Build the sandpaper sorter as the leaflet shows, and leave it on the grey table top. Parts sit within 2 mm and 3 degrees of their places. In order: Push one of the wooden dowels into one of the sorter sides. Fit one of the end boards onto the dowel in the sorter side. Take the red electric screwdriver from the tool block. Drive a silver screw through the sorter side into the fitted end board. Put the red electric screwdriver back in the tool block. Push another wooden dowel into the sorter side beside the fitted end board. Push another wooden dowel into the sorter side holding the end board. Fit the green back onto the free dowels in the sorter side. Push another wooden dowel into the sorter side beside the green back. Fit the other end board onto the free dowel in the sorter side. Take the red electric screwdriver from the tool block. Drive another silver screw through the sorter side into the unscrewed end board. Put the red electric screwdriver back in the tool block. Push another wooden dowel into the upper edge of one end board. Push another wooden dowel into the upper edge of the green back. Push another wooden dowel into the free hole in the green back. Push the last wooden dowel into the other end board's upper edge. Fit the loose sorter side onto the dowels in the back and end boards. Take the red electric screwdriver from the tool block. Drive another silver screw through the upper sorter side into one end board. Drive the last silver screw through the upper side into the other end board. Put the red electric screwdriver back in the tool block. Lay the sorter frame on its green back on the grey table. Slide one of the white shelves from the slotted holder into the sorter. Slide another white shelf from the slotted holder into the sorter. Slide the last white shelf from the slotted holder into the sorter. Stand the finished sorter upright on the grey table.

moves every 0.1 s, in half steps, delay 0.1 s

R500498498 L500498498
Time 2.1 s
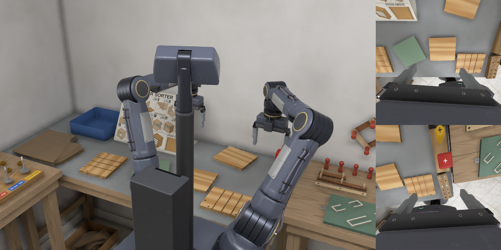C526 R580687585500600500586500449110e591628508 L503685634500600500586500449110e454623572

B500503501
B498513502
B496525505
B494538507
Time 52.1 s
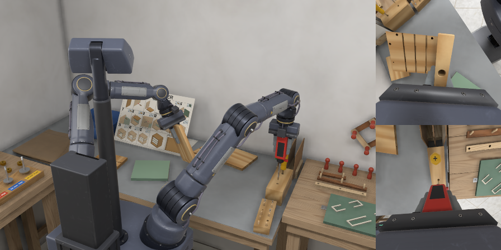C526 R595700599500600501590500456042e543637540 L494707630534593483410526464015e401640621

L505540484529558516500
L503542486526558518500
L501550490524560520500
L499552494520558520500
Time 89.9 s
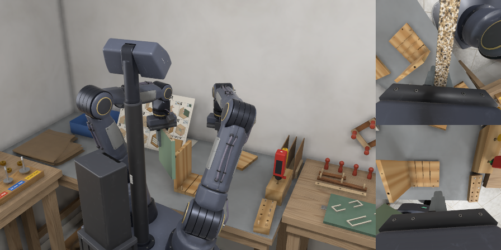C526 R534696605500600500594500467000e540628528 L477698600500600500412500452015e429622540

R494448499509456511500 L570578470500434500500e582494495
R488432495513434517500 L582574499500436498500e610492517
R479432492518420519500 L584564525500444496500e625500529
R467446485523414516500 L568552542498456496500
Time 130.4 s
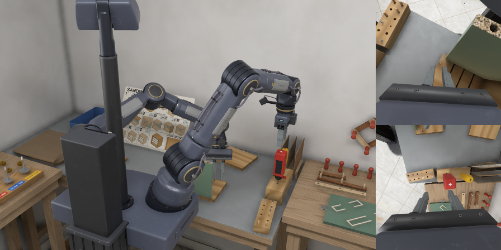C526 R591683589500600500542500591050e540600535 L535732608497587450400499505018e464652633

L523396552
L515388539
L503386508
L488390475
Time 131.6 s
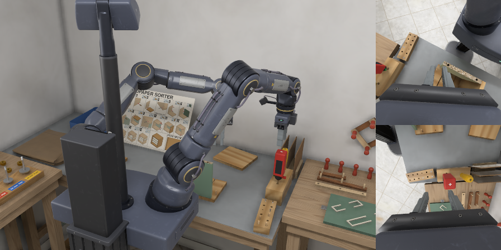C526 R591683589500600500542500591050e540600535 L531693599497587451400499505018e455629628

B500501500
B501509498
B503523496
B504534494
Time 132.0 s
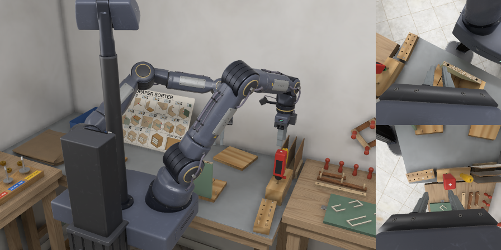C526 R590684589499600500543500590050e536600536 L530693600496587451400499506018e452629630

B504534494
B503521496
L505500492
hold
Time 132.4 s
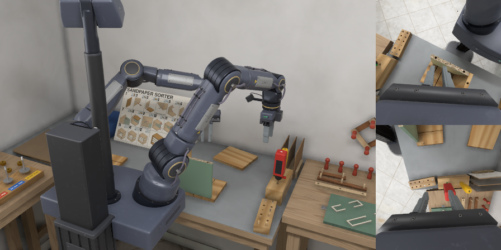C526 R579683595500600499544500590050e528600541 L519692606496587450400500507018e445629635

hold
hold
hold
hold
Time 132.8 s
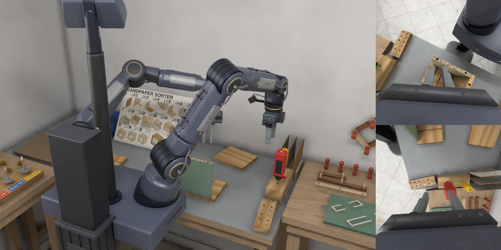C526 R580683594500600500544500590050e528600540 L520693605496587450400499507018e445629635

hold
hold
R490516529500512500540 L476498522
R483534562500526500540 L452498550
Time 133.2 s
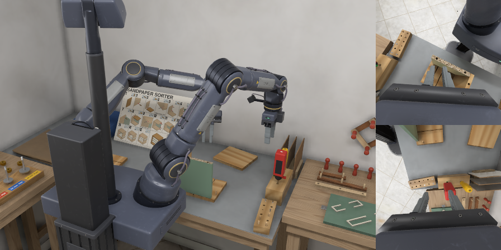C526 R581683594500600500545500589050e529601542 L520693605496587450400499507018e444628636

R475550588500540500540 L434498574
R474558599500552498540 L423498583
R474560601500560498540 L421498583
R472560601500564500540 L421498583
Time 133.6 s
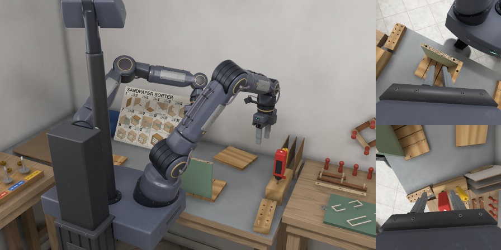C526 R575697616500600499575501566078e536607556 L504692624496587450400500507018e429625644

R475562603500568500527 L421498585
R475564605502572498500 L423498583
R473564603502574498500 L437498566
R472564601500576498500 L456498544
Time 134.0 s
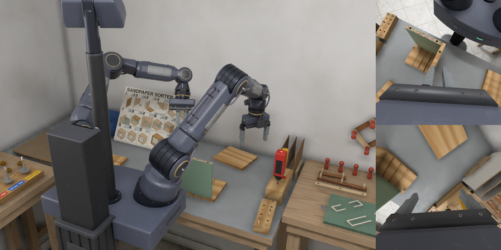C526 R571709636500600499596500526105e537617577 L490692640496587450400500507018e417624649

R474564601500574500500 L476498522
R476564600502570498500
R476566598502566498500
R476568598502562500500
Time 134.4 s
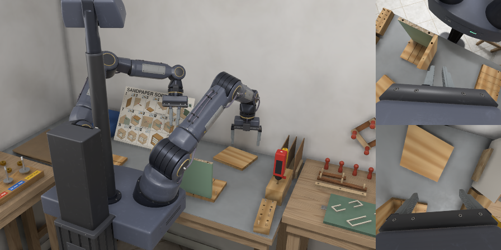C526 R566723658500600499596500473105e533634597 L486692644496587450400499507018e415624650

R478574592502554500500
R479576582500546500500
R486564553500530500500
R494548523502514498500
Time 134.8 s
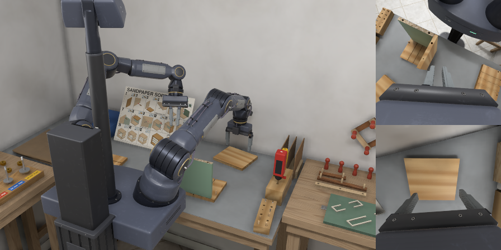C526 R561739677499600499580500440105e528658611 L486692644496587450400499507018e415624650

R500526502
R500508498
hold
hold
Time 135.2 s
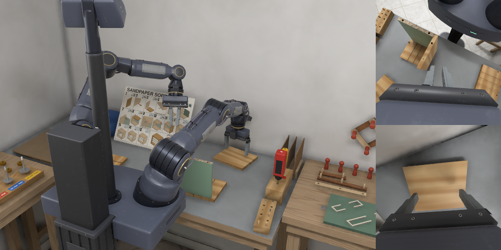C526 R561745679500600500578500437105e528661612 L486692644496587450400499507018e415624650

hold
hold
hold
R500496496
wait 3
